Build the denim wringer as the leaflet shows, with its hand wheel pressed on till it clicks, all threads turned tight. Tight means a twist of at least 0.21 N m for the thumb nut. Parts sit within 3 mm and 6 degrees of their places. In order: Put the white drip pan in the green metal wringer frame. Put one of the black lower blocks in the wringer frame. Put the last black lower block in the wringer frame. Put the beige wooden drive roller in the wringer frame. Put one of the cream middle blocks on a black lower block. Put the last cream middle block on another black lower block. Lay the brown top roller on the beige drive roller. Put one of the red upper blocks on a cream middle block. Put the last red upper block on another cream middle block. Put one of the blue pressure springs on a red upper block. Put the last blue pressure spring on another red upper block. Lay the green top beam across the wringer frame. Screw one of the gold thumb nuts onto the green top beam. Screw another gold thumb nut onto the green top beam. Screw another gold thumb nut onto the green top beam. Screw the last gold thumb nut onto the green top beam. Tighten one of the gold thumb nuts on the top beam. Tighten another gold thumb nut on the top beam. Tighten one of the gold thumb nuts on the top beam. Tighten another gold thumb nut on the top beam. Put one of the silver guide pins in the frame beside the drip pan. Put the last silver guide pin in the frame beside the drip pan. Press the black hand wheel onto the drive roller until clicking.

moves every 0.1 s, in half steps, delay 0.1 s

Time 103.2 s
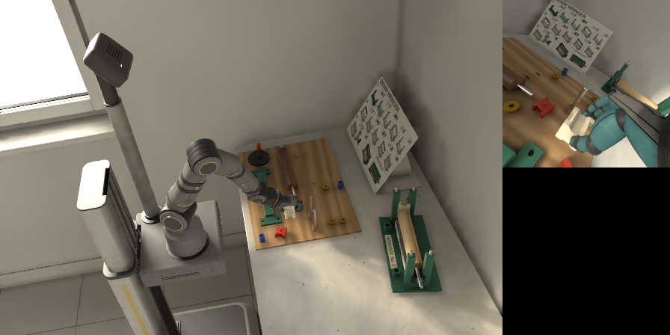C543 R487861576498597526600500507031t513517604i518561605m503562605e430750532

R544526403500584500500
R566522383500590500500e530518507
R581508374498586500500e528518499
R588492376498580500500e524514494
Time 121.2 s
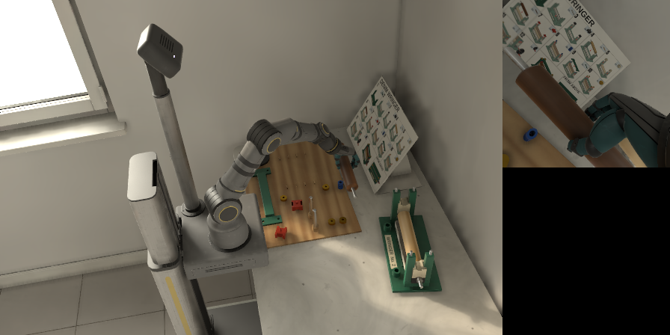C543 R545847613499600500600501510036t513512605i517560605m503561605e474758557

R569440357500508500500
R567442355500508500500
R565446355500506500500
R565448355500506500500
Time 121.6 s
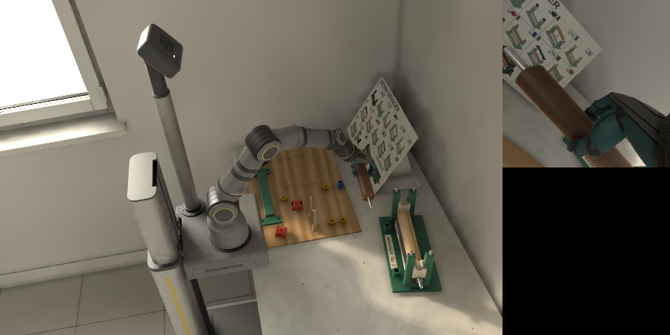C543 R558837588500600500600500505036t513512605i517560605m503561605e473754545

R567452355500506500500
R571456355500508500500
R577464356500508500500t501535489m501487496e529532429
R581474360500508500500e540548425
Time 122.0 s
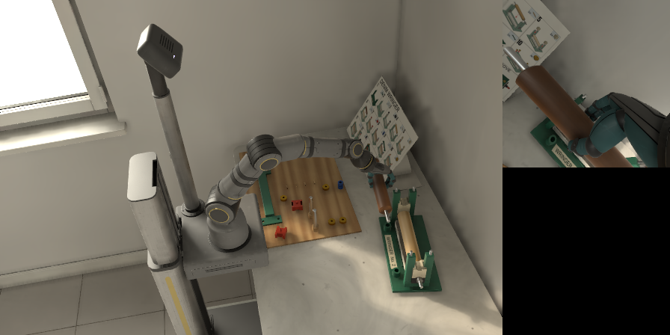C543 R567830567499600500600501502036t513512605i517560605m503561605e474755534

R587492370500508500500e549562433
R584510386e555572447
R572528417e553572463
R555536449500504498500e542562479
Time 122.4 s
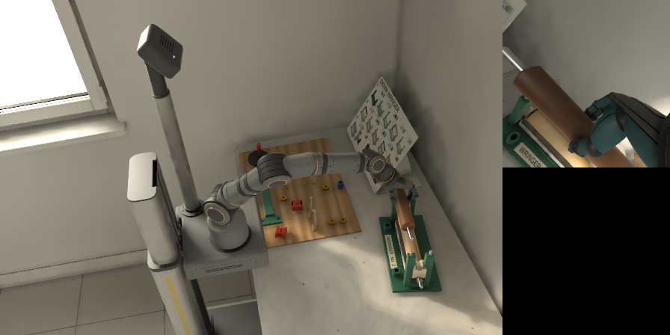C543 R582827543499600501600501497036t511512605i517560605m503561605e481764523

R532528477
hold
hold
hold
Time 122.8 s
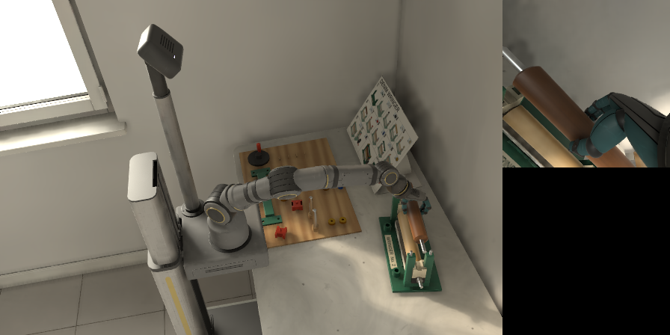C543 R589833537499600501600501495036t511512605i517560605m503561605e487772521

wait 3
R498496502
Rt504535489
hold
hold
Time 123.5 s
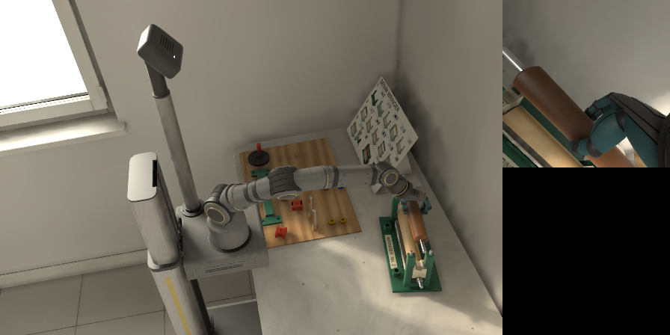C543 R589833537500600501600500495036t511512605i517560605m503561605e487772521

hold
R498514500498502500500
R500536500496504500500
R500566500
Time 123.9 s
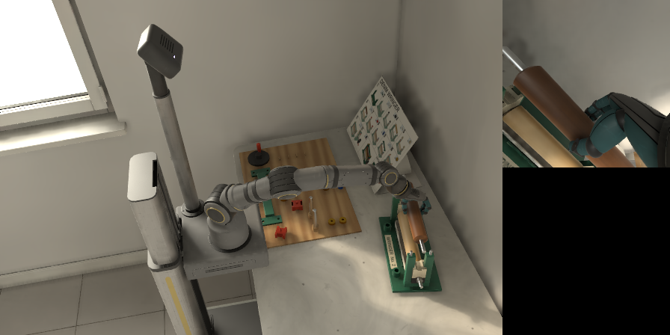C543 R589833537500600500600500495036t511512605i517560605m503561605e487772521

R500584500
R498586500
R498578500
R498562500
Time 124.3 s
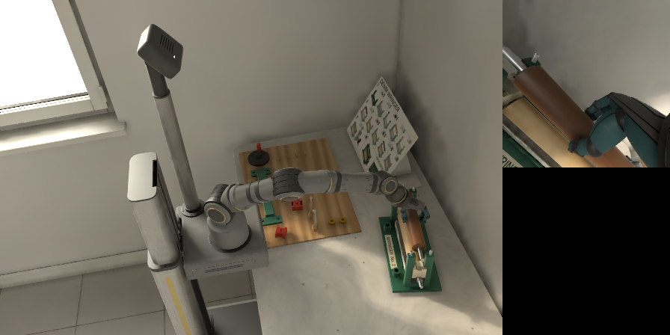C543 R589846537500600499600500493036t511512605i517560605m503561605e489775522

R498550500
R498536500t505535489
R498526500
R500514498
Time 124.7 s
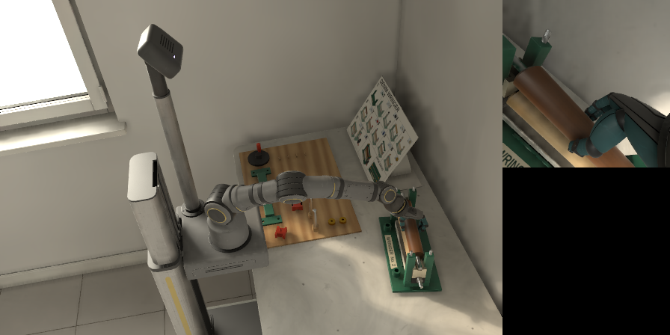C543 R589856537500600499600500493036t512512605i517560605m503561605e491779522

hold
hold
hold
R498500500t502527494i500482495m501490497
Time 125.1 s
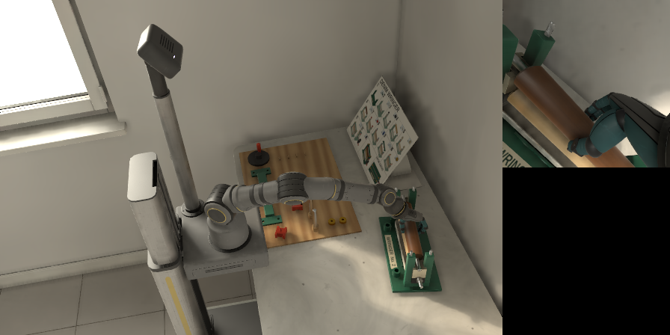C543 R589858537500600499600500494036t513511605i517560605m503561605e492780522

R498498500t501510499i500494499m500496499
R498496500t500499500i500501500m500501500
R498492500t500499500i500501500
R498478498t500498500i500501500m500502500
R498460498t500498500i500502500m500502500
R490444498t500496500i500506500m500505500
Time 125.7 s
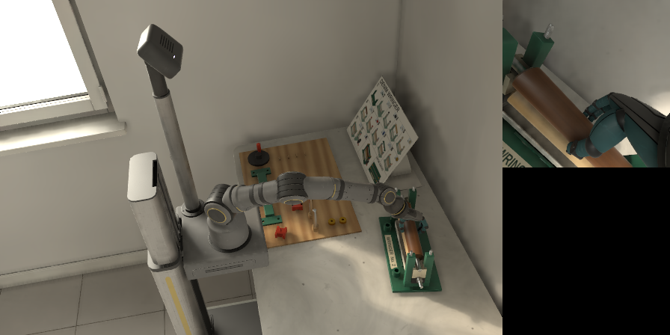C543 R589856537500600499600500493042t512508605i517563606m503563606e492780522

R480434504t500494500i500511500m500510500e474454501
R460428513498494500500t500492500i500513500m500512500
R443428529498488500500t500495500
R423438560498478500500
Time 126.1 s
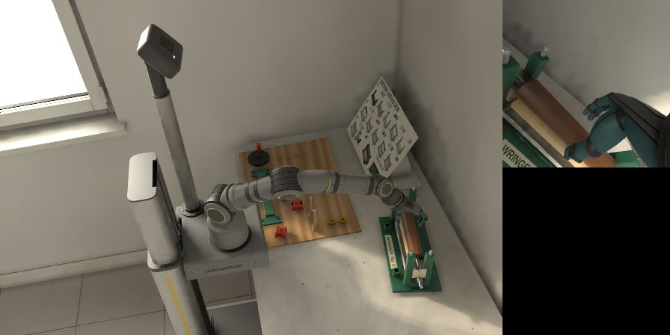C543 R585846538500600498600500495060t512502605i517575606m503574606e488773522

R408456590498472500500
R398476616496466502500t500501500
R395492626496466502500
R393504632496464502500
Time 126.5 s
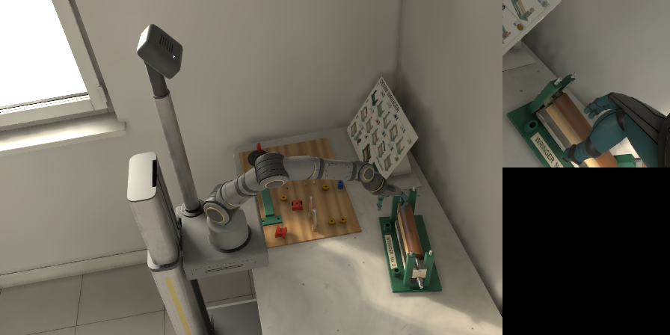C543 R571839552501600497599499510063t512501605i517577606m503577606e478761523

R393514630498464500500
R391522628496462500500e463464551
R389528626496462500500e467470555
R388532622496458500500e469474555
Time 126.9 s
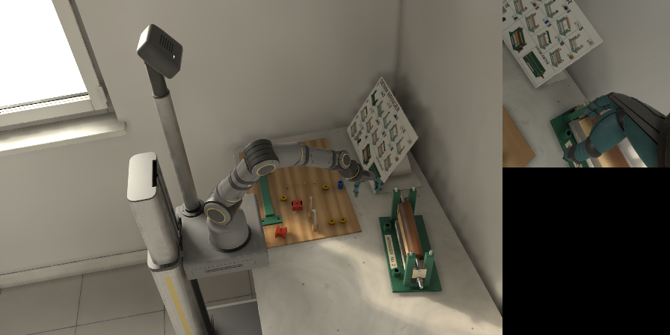C543 R554841573502600495595500530063t512501605i517577606m503577606e471754530

R386536616498458500500
R388538602498456500500
R394538590498458500500
R409536570498462500500
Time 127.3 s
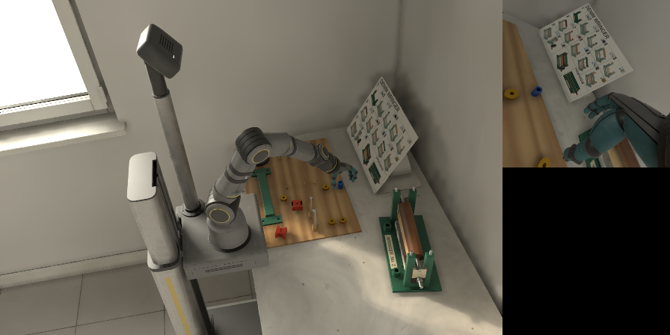C543 R536846591504600493586500551063t512501605i517577606m503577606e467750539

R423532554498468498500
R433528543498472500500
R437526535498474500500
R439526531498472500500
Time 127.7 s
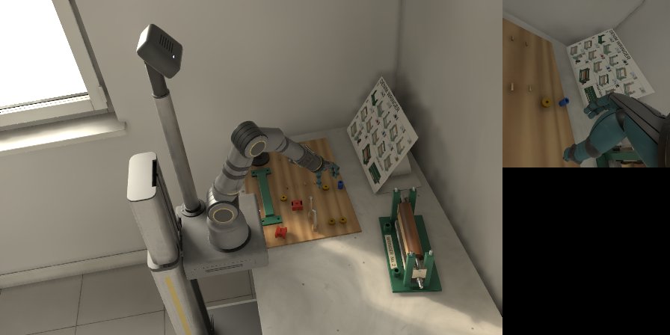C543 R523852601506600493575500566063t512501605i517577606m503577606e464749546

R435528527498468498500
R429534525498462498500
R420538520498456496500
R408544510498444496500
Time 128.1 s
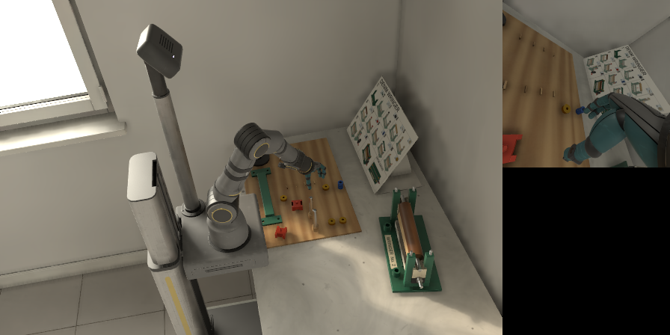C543 R514856605508599492564501577063t512501605i517577606m503577606e466750544

R400550500498432494500
R404554482498424494500
R417554470500422492500
R441548469500432494500
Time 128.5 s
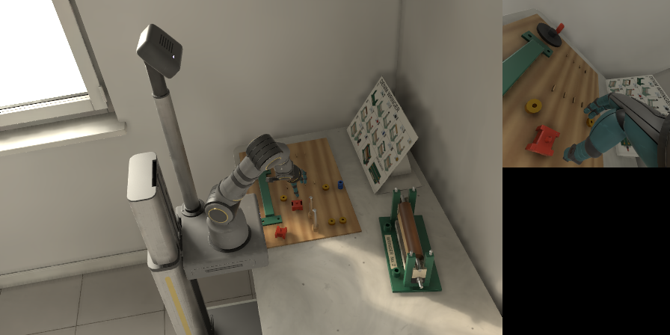C543 R498865605514599495530501595063t512501605i517577606m503577606e474755536

R464542475502448496500
R484528486500470498500
R494516492
hold
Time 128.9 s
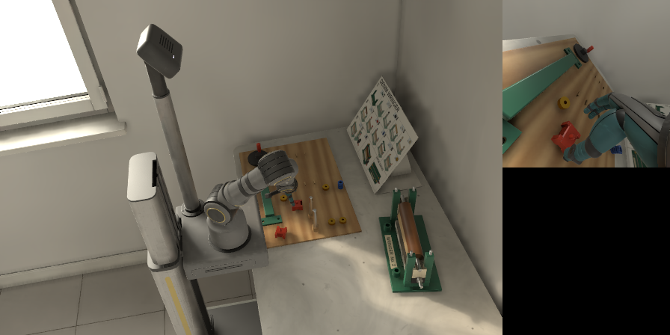C543 R492871602518598499504500600063t512501605i517577606m503577606e481763527

R500500498500498500500
hold
hold
hold
hold
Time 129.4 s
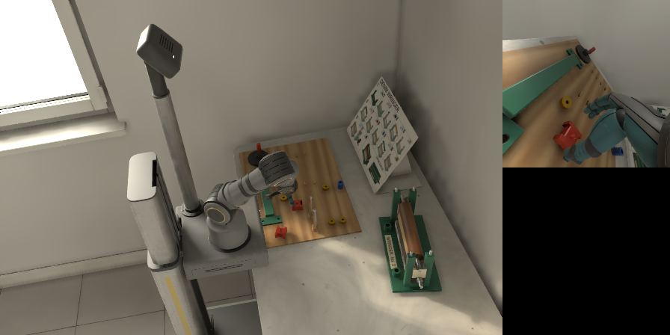C543 R491872602518598500501500600063t512501605i517577606m503577606e482763527

R502500498
R504500498
hold
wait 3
R502512500t500503500i501497500m501495500
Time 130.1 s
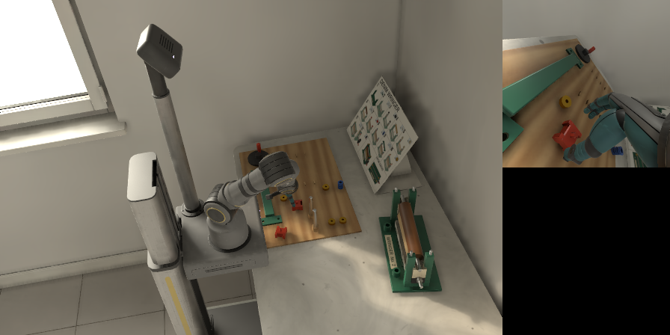C543 R492872601518598500501500600063t512501605i517577606m503577606e482764527

R502524500
R502532500t500503500
R502532500t500503500i500497500m500495500
R502528500t500503500i500497500m500495500
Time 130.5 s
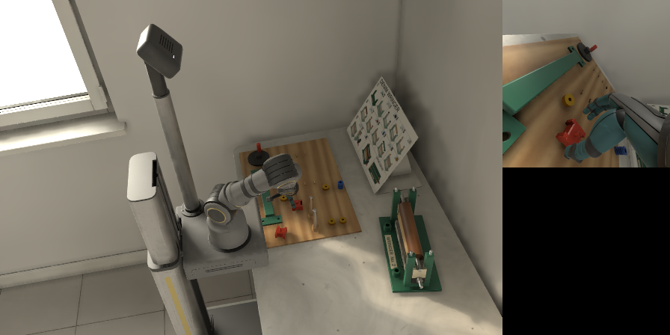C543 R492875602518598500501500600056t512504605i518575606m504572606e484766527

R502524500t500503500i500497500m500495500
R500522500t500503500i500497500m500494500
R500518500t500503500i500497500m500494500
R500512498t500504500i500496500m500494500
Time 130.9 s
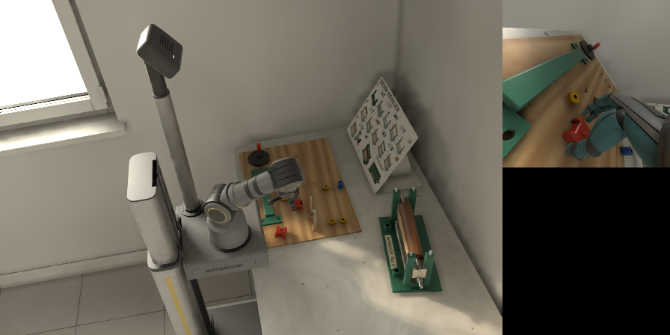C543 R492880602518598500501500600048t512508605i518571606m504565606e488770528

Ri500496500m500494500
Rt500504500i500496500m500494500
R500500500t500504500i500495500m500494500
Rt500499500i500494500m500499500
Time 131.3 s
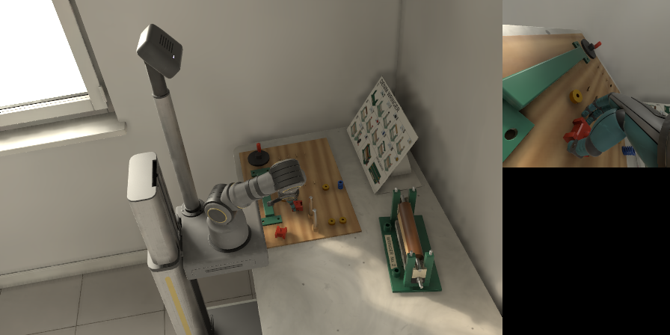C543 R492881602518598500501500600039t513511605i518566606m504559606e489772528

Rt500499500i500494500m500500499
Ri500493500
Ri500493500
Ri500493500
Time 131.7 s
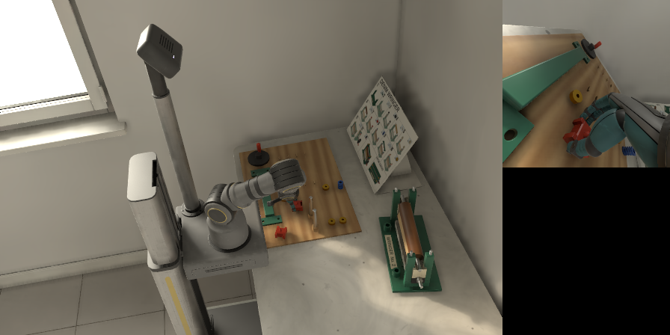C543 R492881602518598500501500600036t513510605i518559606m504559605e489772528

Rt500503500i500498500
Rt501513499i499493498m500497499
Rt502523496i499488496m500493498
Rt502528493i499483493m500492497
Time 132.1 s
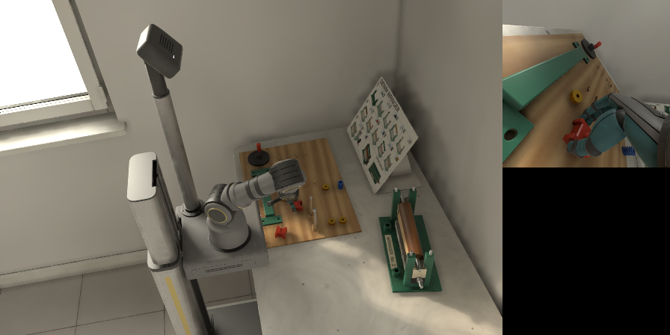C543 R492881602518598500501500600033t512511605i518556606m504558605e489772528

R502496498
R502486498t502528493i499480493m500490497
R502470498500500502500
R512452504
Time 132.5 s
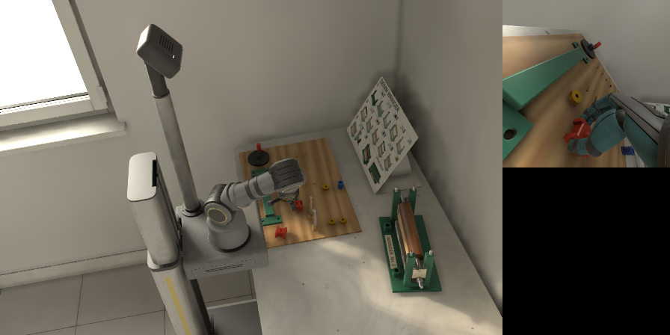C543 R492880602518598500501500600031t512512605i517556605m503557605e488771528

R530438513
R556424525
R583412538500502500500
R603402546
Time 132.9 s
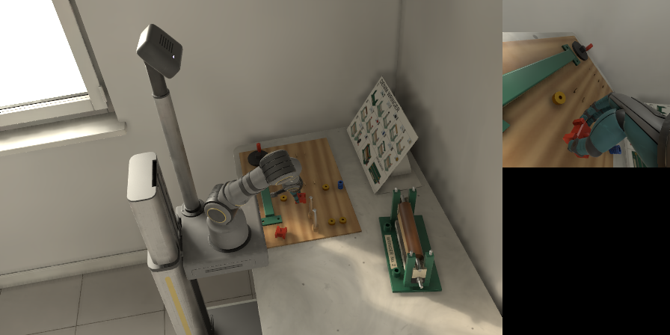C543 R497870604517599499501500600031t512512605i517556606m503556605e483764529

R615394548
R619392544502502500500e467468549
R621390536502504500500e477480546
R625390527
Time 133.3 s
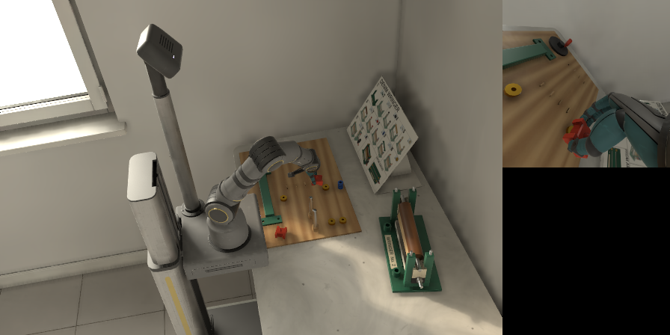C543 R515854611517599499502500600031t512512605i517556606m503556605e476757536

R630392515
R630400501500502498500
R628410491
R614428486
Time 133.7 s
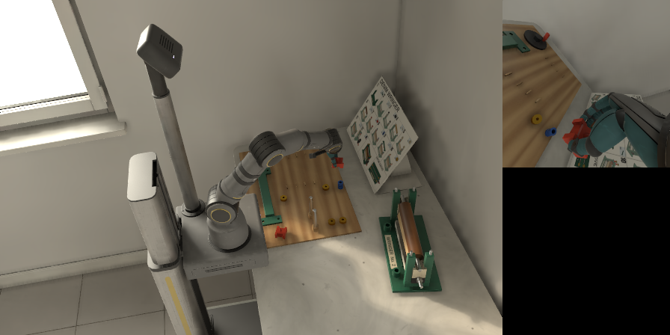C543 R536837614516599500504500600031t512512605i517555606m503556605e476756541

R590450486500502500500
R562470487
hold
hold
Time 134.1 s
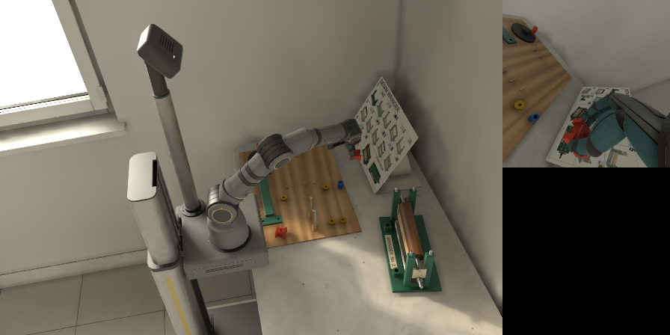C543 R550829612516599499504500600031t512512605i517555606m503556605e481761543

hold
hold
hold
B504494500
B512483500
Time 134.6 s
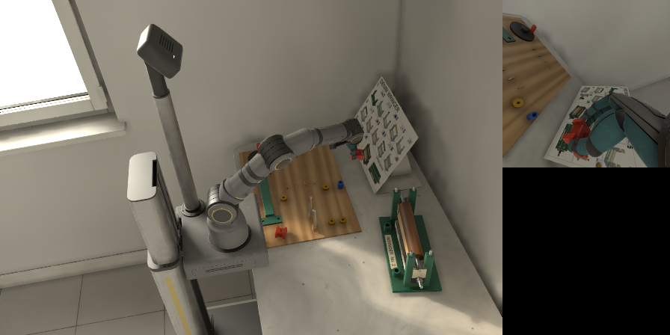C543 R551828611517599499505500600031t512512605i517555606m503556605e482762543

B521471501
B528460501
B533453501
Rt501529493 B537448501
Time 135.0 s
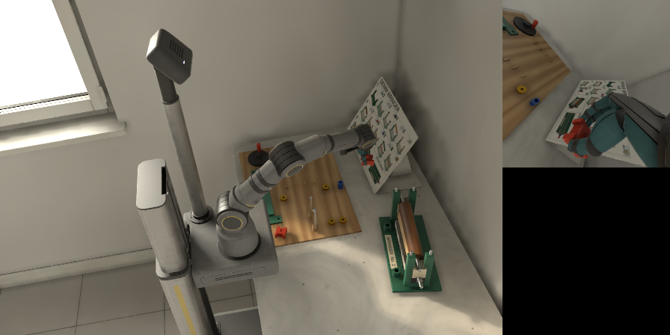C543 R561828600517599499504500600031t512512605i517555606m503556605e490762534

B538447501
R502500500 B536449501
B532454500
B526463500
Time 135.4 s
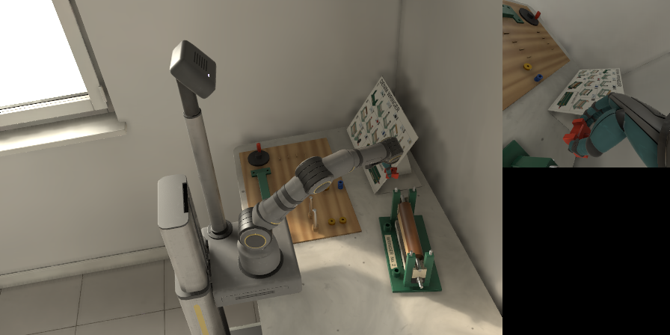C543 R576829583517599499504500600031t511512605i517555606m503556605e507762515

B519473500
B510486501
hold
hold
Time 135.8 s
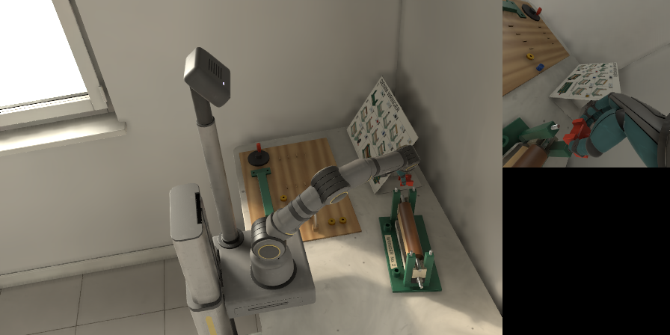C543 R586829572516599500504500600031t511512605i517555606m503556605e517762505

hold
hold
hold
R504504498500504496500
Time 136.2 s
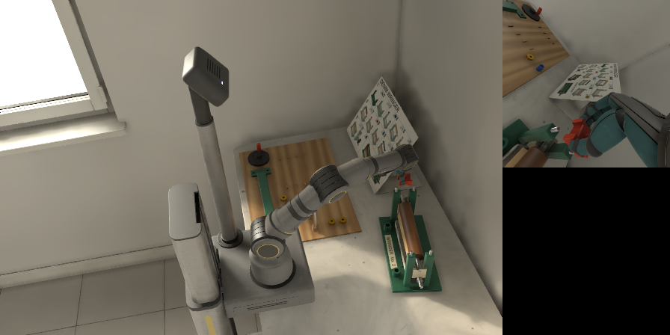C543 R586829573517599499504500600031t511512605i517555606m503556605e517762505

R506512496500510492500
R506530496
R504544496502506494500
R502550498
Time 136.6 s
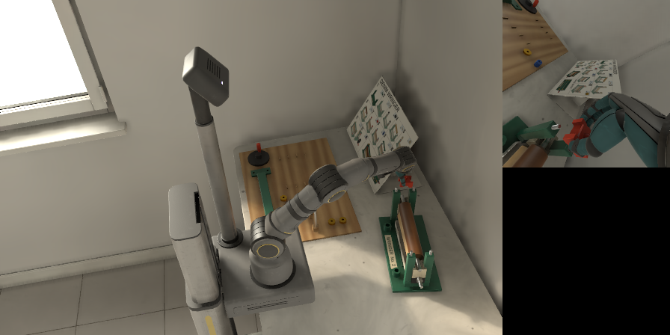C543 R586831573520598499508500600031t511512605i517555606m503556605e516761505

R500546498
R500534498
R500524498
hold
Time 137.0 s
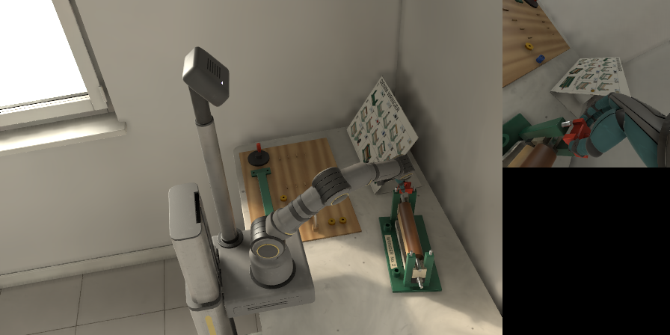C543 R587838573521598499508499600031t511512605i517555606m503556605e518764504

R502508498500500498500
R500508498498500494500
R498510498498500490500t504529493
hold
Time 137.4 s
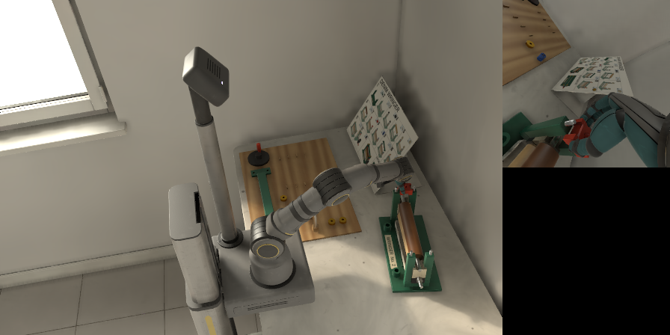C543 R587840573522597499508499600031t511512605i517555606m503556605e519764504

hold
hold
hold
R498500498
hold
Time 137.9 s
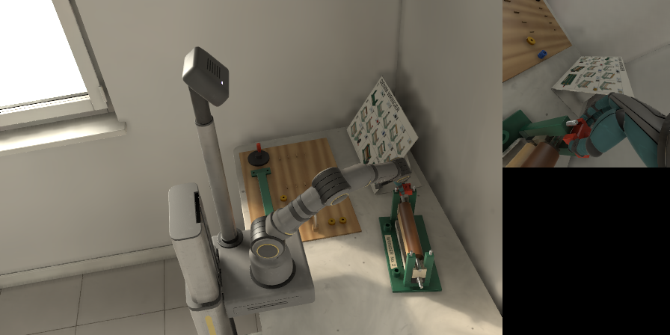C543 R587841573525597499508499600031t511512605i517555606m503556605e518763504

R498500496
R500500494
R502500494
R504500494
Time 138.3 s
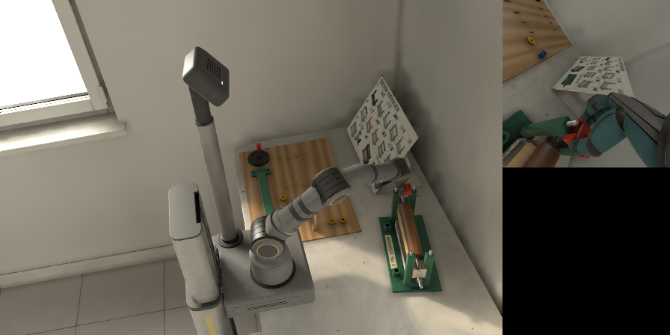C543 R586841573525597499508499600031t511512605i517556606m503556605e518763504

R504500496
R506500498
R504500500
R502500500
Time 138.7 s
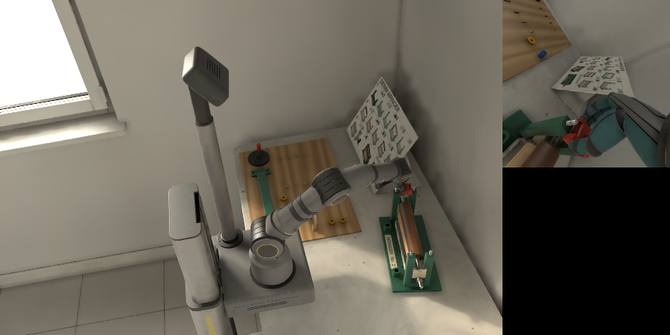C543 R587841573525597499508499600031t512512605i517556606m503556605e518764504

R498500500
hold
R496500498
R496500496
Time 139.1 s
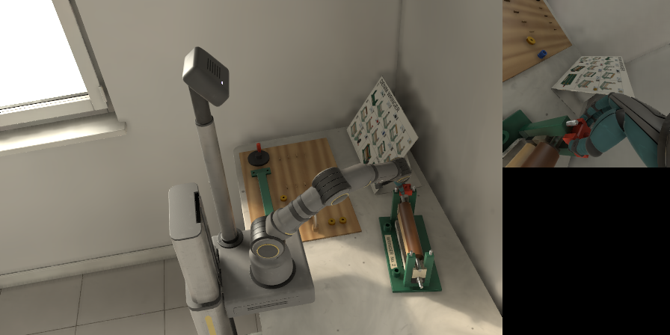C543 R587841573525597499508499600031t512512605i517556606m503556605e519764504

R498500496
R502502496
R502504496
R502506496
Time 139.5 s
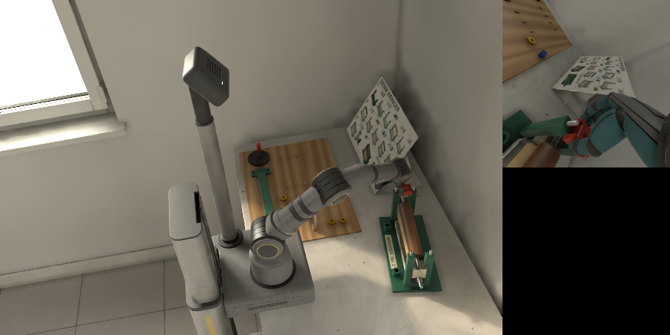C543 R587841573525597499508499600031t511512605i517556606m503557605e518764504

hold
hold
hold
hold
R500502500502500500500
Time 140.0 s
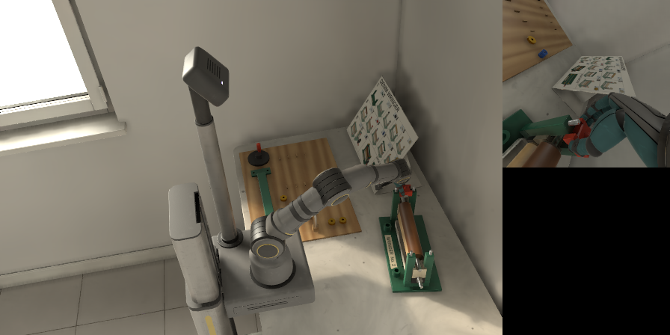C543 R587842573525597499508499600031t511512605i517556606m503557605e519764504

R500502500504500498500
R498506500
R498510500504500500500
R500512500
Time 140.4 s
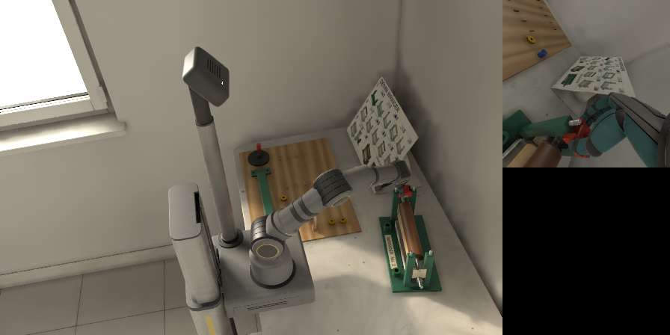C543 R587843573526597500508498600031t512512605i517556606m503556605e519764503

R500512500
hold
hold
hold
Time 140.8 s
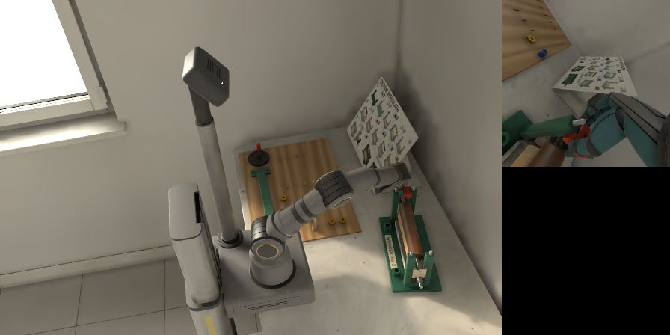C543 R587844573525597501508497600031t512512605i517556606m503556605e520765503

hold
hold
R500514500
R500526502500500498500
R500534502
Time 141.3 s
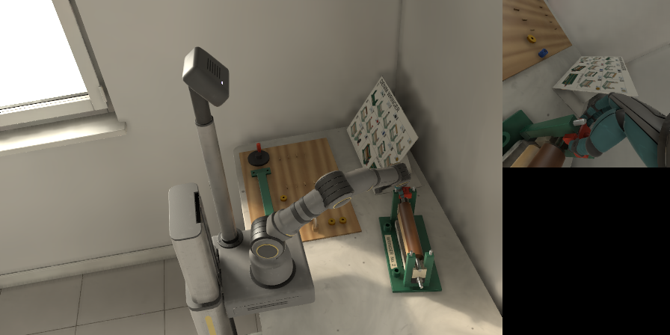C543 R587845573525597501508497600031t512512605i517555606m503556605e520765503

R500528500
R498518500
R500510500500500500500
hold
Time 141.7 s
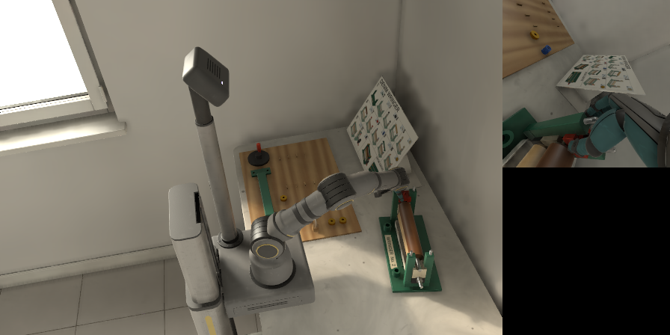C543 R587850573526596501508497600031t512512605i517555606m503556605e522767503

R500500500
hold
Ri501482493
Rt501515498i501491498m500495499
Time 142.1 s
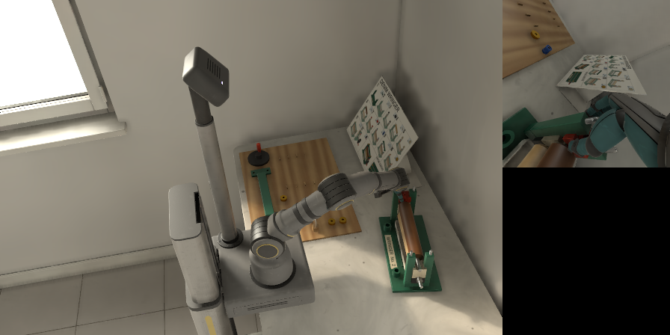C543 R587850573526597501508497600031t512512605i517555606m503556605e522768503

R500496500t500499500i499500500m500499500
Ri498501500m500501500
R500494500t500499500i499502500m500502500
R500490498t500499500i499502500m500503500
R500480500t500498500i500503500m500503500
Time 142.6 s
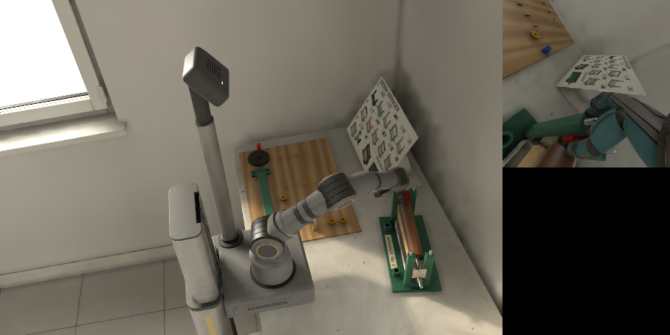C543 R587850574526597501508497600036t511509605i517557606m503558605e522768503

R494468500t501495499i500511499m500509499
R482456500t501492499i501516499m500514499
R466450499502498502500t501491500i501517500m500516500
R452450499t501496500
